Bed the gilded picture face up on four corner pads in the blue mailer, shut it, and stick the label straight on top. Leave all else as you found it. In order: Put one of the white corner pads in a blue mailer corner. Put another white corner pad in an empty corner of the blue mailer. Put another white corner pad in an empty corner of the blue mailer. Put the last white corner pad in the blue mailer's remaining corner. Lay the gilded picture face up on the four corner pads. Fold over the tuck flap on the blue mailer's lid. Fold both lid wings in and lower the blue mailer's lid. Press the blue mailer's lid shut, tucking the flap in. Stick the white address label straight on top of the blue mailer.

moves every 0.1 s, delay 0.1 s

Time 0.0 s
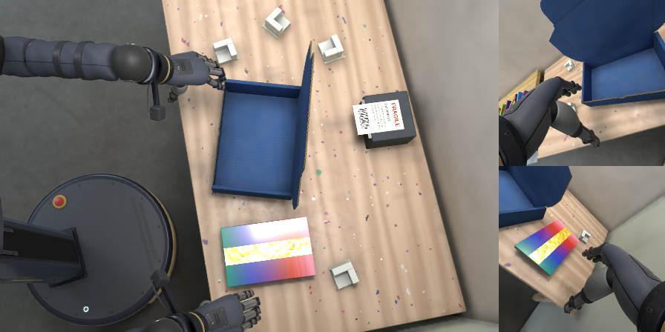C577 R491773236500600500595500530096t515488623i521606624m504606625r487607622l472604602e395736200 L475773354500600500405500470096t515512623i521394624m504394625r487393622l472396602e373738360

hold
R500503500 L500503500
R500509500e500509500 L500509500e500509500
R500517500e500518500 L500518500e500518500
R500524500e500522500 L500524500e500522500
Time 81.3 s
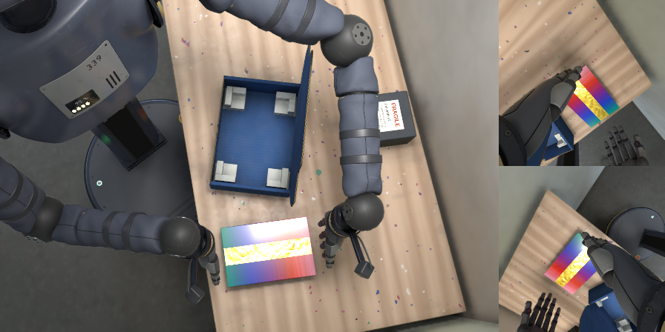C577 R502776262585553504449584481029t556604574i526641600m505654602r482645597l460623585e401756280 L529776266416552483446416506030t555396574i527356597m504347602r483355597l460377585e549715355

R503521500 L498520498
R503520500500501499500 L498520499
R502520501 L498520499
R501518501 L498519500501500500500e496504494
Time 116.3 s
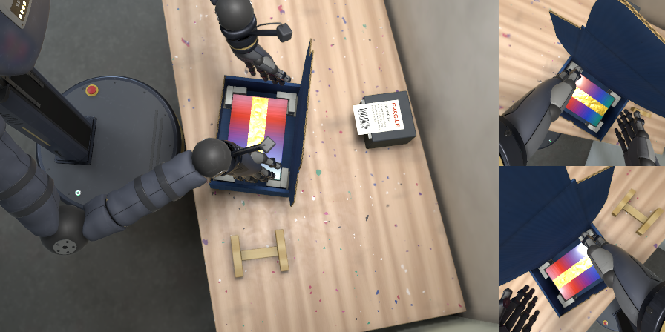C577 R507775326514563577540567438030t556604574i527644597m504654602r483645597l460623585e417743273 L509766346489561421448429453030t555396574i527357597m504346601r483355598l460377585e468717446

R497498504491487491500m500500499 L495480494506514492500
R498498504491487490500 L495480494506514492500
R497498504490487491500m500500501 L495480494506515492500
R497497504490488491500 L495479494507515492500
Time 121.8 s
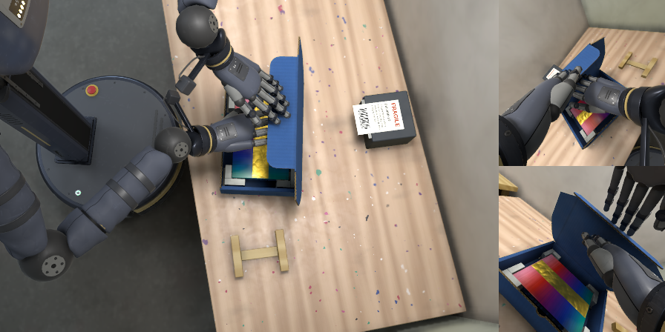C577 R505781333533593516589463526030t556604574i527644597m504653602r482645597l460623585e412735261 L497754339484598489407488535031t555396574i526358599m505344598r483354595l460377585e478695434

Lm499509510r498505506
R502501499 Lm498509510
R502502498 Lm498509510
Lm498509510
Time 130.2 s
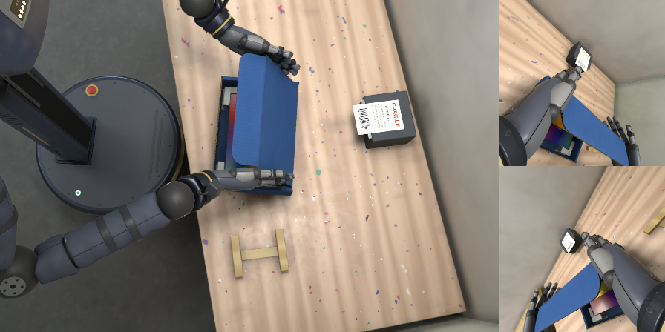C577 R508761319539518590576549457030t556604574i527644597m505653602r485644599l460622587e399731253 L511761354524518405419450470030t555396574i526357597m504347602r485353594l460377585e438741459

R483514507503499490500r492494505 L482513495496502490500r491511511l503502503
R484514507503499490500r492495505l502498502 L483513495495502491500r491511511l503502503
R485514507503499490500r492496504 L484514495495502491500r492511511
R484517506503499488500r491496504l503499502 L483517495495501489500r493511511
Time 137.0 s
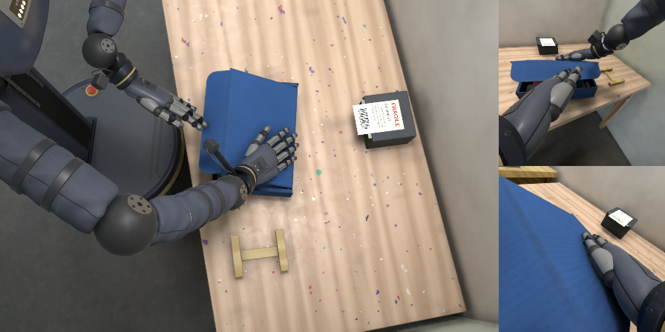C577 R507802323485594529585498552031t555604574i527644596m504655600r482646596l460623585e457693270 L454781330500569428400500500030t555396574i526357597m506347602r482359602l460376584e431750445

Ri499495506m499493507r501495505 L510511502495503504500r501495494e507495510
Ri500494506r501495506l500500499 L510515501500503502500m497500501r501495493e507496503
Rt501500500i500494506r501494506 L509519501505503499500r501500499e508497498
Rm500493508r501495506 L509520501510503497500m497499499e511497493
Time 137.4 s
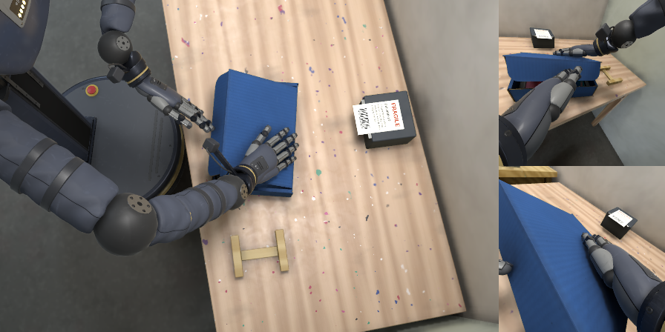C577 R507802324485594529585498552030t555604575i527643597m504654601r482645597l460623586e457693270 L457786331495566425400496504029t555396574i526357597m505348603r482357600l460376584e433749449

Ri499496505 L510521501513503496500m498497496e512496490
Rr501495506l500501498 L511520501514504494500m498497496r499496495e513496489
R493508499t501500499l500501498 L511518501513504494500m498498498e512496490
Rm499493508l500501497 L508512501508502497500m498498497
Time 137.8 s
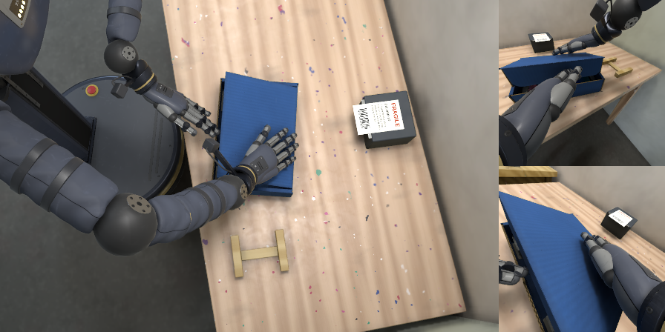C577 R507802323485595529585498552030t556604575i527642598m505654601r482646597l460622586e457693270 L460794332498578438400504508029t555396574i526357597m505348604r483360603l460376584e437748445

Rt499500500l500501497
Ri499498503m499493507r500494506l500502496 Lm498495494
Ri499498502m499492508l499503495 Lm498495494
R493509499l499503494 L502501500501500500500
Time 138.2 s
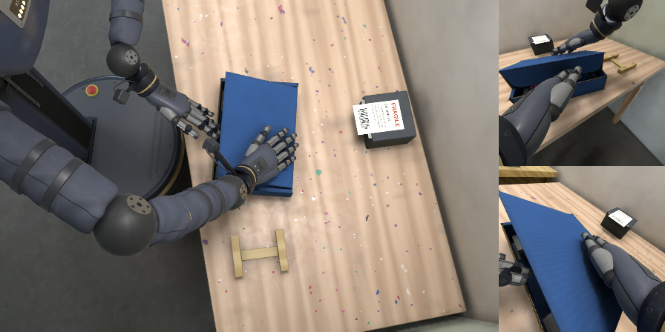C577 R507802323485595529585498552030t555604575i527642599m505654601r482645597l461623586e457693270 L461796333498581441401505509029t555396574i526357597m504349604r482359602l460376584e438747443

R493511500499500501500l499504494 L501505502505501498500m498495494
R493514500498500497500i499499501r500494506l499502497 L500510503509501496500m498495494
R493516500498500496500l500501499 L499512504511501495500m498495494
R493517500498500495500i500499500m499493507 L498512504512502496500
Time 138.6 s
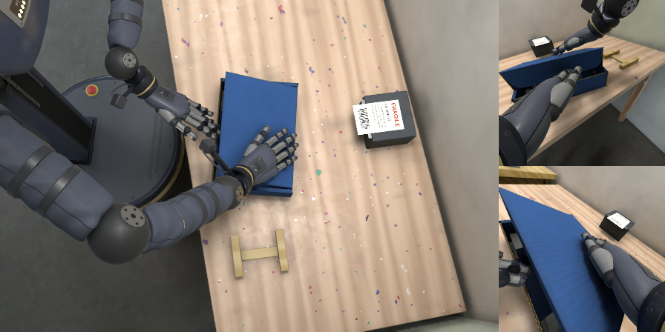C577 R507803324491595529585492552029t555604575i526642599m504653602r482644598l460624584e454697267 L461799334501586448401508511030t555396574i526357597m505347602r482358602l460376584e438748442

R494520500498500492500i500499500r501495506l500501499 L498512507513503495500e506498492
R496522500497500490500i500499500m499493506 L498510510515505495500
R497523499496500489500t499501500i500499500r501496505 L495502513517506496500m497499498r499497495
R498523498496500489500i500499499 L493493513517506498500r499497495
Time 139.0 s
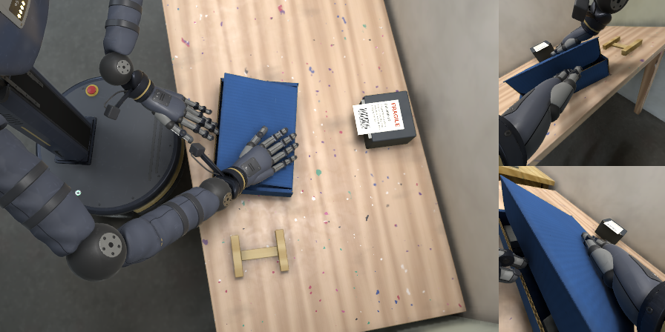C577 R509807324508595529582477552029t555604574i526643598m504652603r482643599l460625583e442712261 L459804338506594466403513520030t555396574i526357597m503346601r483358601l460376584e440747439

R498521497496500491500t500501500i501500498m500495506 L497487509513505501500m499497497
R499519497497500493500i501501497r502496504 L501485505509504503500m500499498r500497496
R500518497497500493500t501500500i501501496r502496504 L504484503507503503500m502500501r500501500e514491496
R501517497497501493500t498500501i502502495 L507486502507503504500m502499499r500498497
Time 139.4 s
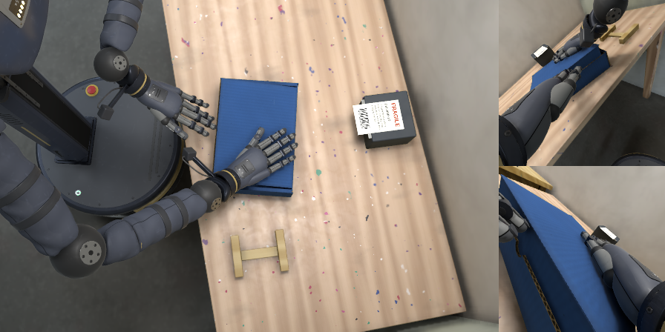C577 R510811324525593528577463552030t557603574i526643597m504653603r482644599l460625583e429726262 L457798342503598482404508528030t555396574i526357597m502345600r483358601l460376584e444745438

R502514498498501494500i502502495r502496503 L512496500505502508500m502501502r500497496
R501511498498500495500t498500501i501501499m500494506 L517506499502501510500
R500508497498500497500i499500502r502497503 L514515499501500510500m500502501
R500505498t498501500m500495505 L507520500500500508500
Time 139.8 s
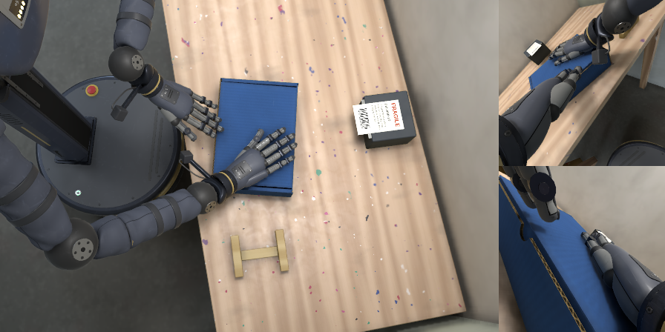C577 R512814324536589528572454552030t555604574i528646593m504652603r483643598l460625583e423734266 L462798342492599488405496530030t555396574i526357597m504346602r483358602l460376584e449741436

R499500498500501501500t502499500i499498503r501498503 L502515500
R499493499501500502500t501500500m500496504r501497504 Lr500498496
R500484498501500508500r500498502 L499496501501500503500m500500499e505496500
R502475498500500514500m501501499r499502498 L498481501r499498497e509492501
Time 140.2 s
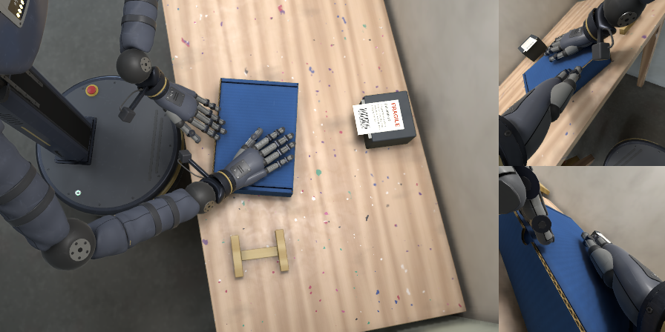C577 R511812324535589529573455551028t556604575i527644596m504649607r484641601l460625583e423734265 L463801342490599487405494530030t555396574i526357597m505346602r483356599l460376584e448742436

R502471499501500516500m500504496r499503496 L495469500r499501500e509492502
R501473500501500516500t501500500m500505495r499503496 L493467501m500499499r500501500e508493501
R500483499500500510500r499502498 L494479502m500499499r500498497
R499494498 L498492501
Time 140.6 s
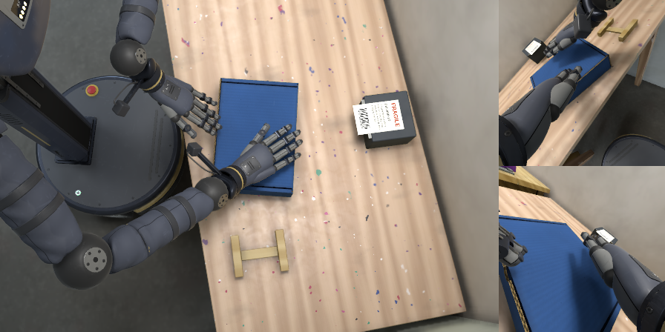C577 R512801324515594530581471550030t556604575i527644596m504653603r483644598l460625583e434717258 L461789342487598488405491530029t555396574i526357597m504349605r483360603l460376584e452739437

R498501500500500501500 Lm500499498
Rt499500500 Lm500499498
R500500500
Lm500499499
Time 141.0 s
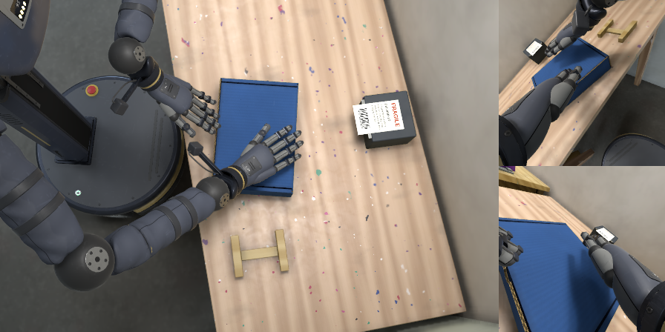C577 R511801323514595529582472550030t556604574i527644596m504653602r482645598l460625583e436714257 L460788342486598488405490530028t555396574i526357597m504350606r483358602l460376584e452738437

Lt504502501i500501502l500500499
Lt519519511i499509510m500502501r500505504l500502502
Lt522547530i498523520m501517512r502547519l502522516
Lt501575544i498532523m502533518r505589500l511561515
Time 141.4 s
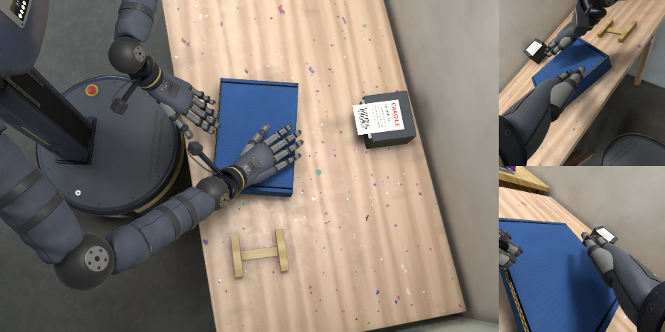C577 R511800323514595529582472550030t556604574i527644596m504653602r482645598l460625583e436713257 L460788342486598488405490530034t566405580i526361603m504351608r483363606l460378587e452738437

Lt458591541i499524516m502535515r507591462l517580485
Lt445574524m501523507r505554445l514560461
Lt453543506i499508504m500514502l510525463
Lt477520497l505503483
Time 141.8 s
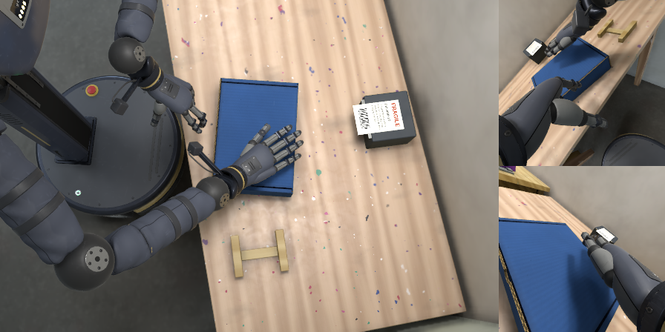C577 R511800323514595529582472550030t556604574i527644596m504653602r482645598l460625583e436713257 L460788342486598488405490530096t532500626i524390623m506388625r490460574l476461572e452738437

Lt489508498r500500496l502500494
Ll501499495 B504500497
Ll501499497 B516500490
B532499479
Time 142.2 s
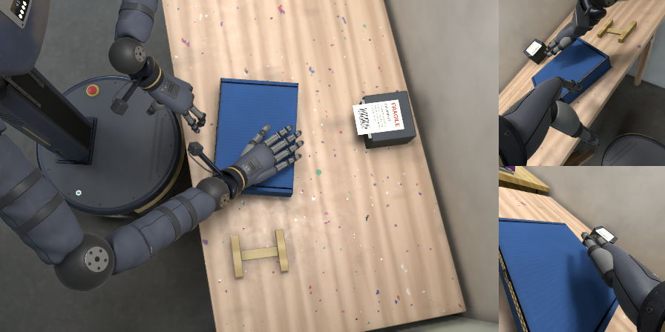C577 R511800323514595529582472550030t556604574i527644596m504653602r482645598l460625583e436713257 L461788342487598488405491531096t516512623i524394624m506393625r490460566l478461560e453738437

L504502499 B545499470
B551498467
B551499468
R499500499 B543499472
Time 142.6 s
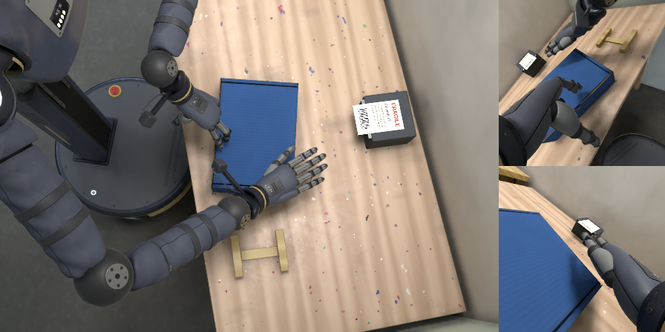C577 R527801309516595528586473543030t556604574i527644596m504653602r482645598l460625583e444714251 L478789332485598490408490539096t515512623i524394624m506393625r490460566l479461560e475738429

B529499481
R496497502 B512500490
hold
hold
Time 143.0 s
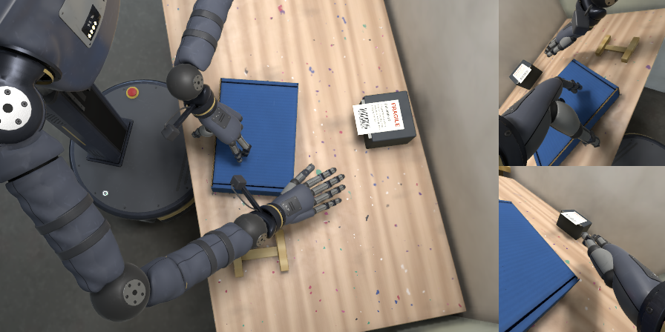C577 R534801300517595527588473538030t556604574i527644596m504653602r482645598l460625583e450713246 L487789326484598491410490543096t515512623i524394624m506393625r490460566l479461560e491738421

hold
hold
hold
hold
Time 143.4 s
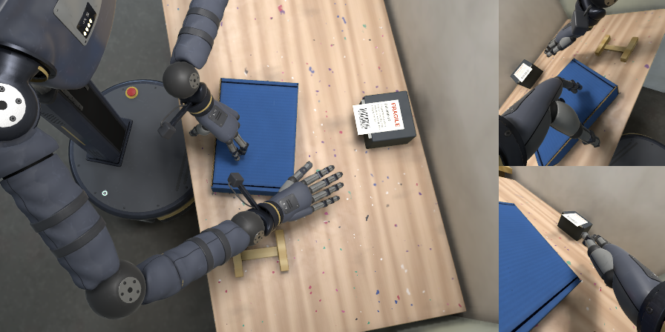C577 R533800301518595527588472539030t556604574i527644596m504653602r482645598l460625583e450714246 L486789327485598490410490543096t515512623i524394624m506393625r490460566l479461560e491738421

hold
hold
hold
hold
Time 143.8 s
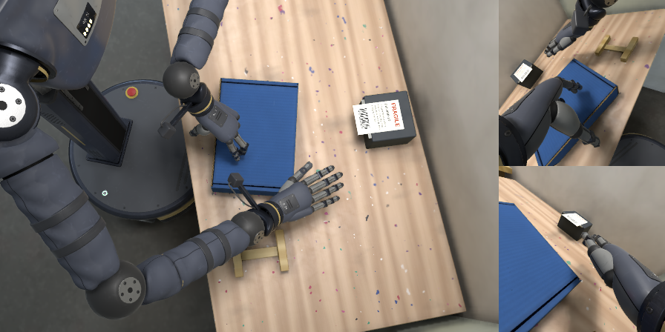C577 R533800301518595527588472539030t556604574i527644596m504653602r482645598l460625583e450713246 L485788327485598490410491543096t515512623i524394624m506393625r490460566l479461560e491738421

hold
hold
hold
hold
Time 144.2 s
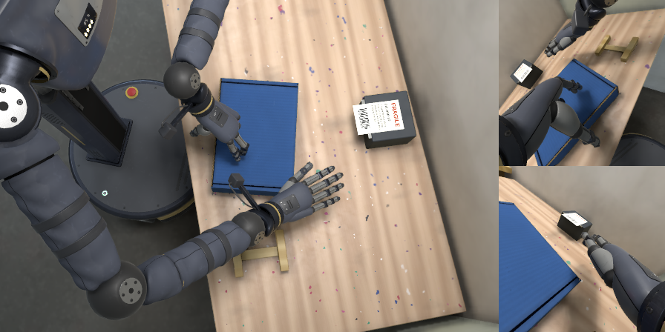C577 R533800301518595527588472539030t556604574i527644596m504653602r482645598l460625583e450714246 L486789327485598490410490543096t515512623i524394624m506393625r490460566l479461560e491738421

hold
hold
hold
hold
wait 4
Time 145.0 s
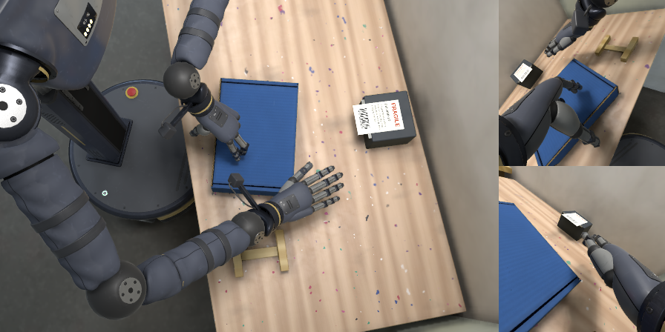C577 R533800301518595527588472539030t556604574i527644596m504653602r482645598l460625583e450714246 L486789327485598490410490543096t515512623i524394624m506393625r490460566l479461560e491738421

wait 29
Re503497500
hold
Re504496500
hold
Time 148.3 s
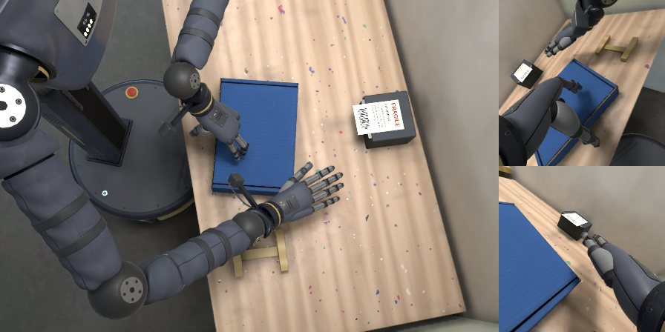C577 R533800301518595527588472539030t556604574i527644596m504653602r482645598l460625583e450713246 L486788327485598490410490543096t515512623i524394624m506393625r490460566l479461560e491738421

Re507493500
Re509490501 Lt500495501i500503501m500502500
R495489499500500503500 L513494499499497496500t500486501i500514501m500510500
R487476498499499506500e476499485 L530487499498494490500t500484501i500515501m500512500
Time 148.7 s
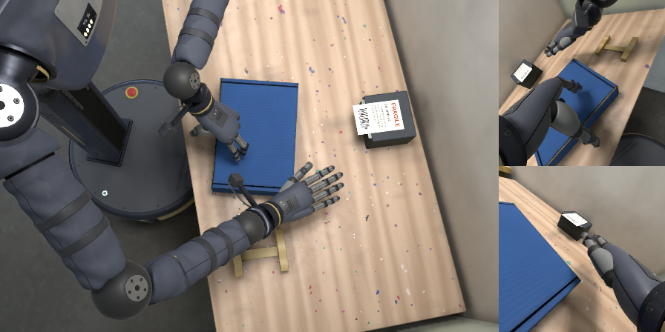C577 R533800301518595527588472539030t556604574i527644596m504653602r482645598l460625583e453710246 L486788327485598490410490543096t515511623i523394624m506394625r490460566l479461560e491738421

R483472496497498511500e472500484 L541484499498492486500t499487500i500512500m500512500
R482476495496497515500e487491489 L544485501497492484500t499488500i500511500m500512500
R483481497497497517500 L546488502497492484500t500486500i500512500m500512500
R483484498497497517500 L547492506497492485500t500486500i500512500m500512500e506494503
